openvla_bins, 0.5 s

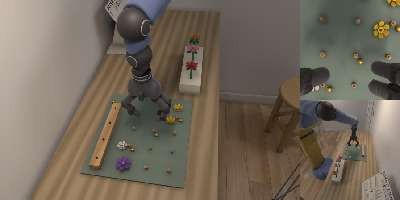R -8 55 940, 9 70 71, 98 8 -20, 57, tips 0 -40 165, 15 39 167, -15 39 167. Base. Camera 817, -6 -70 -71

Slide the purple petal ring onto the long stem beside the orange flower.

82 206 98 127 124 128 96 128 128 128 128 128 128 128 128 128 128 128 128
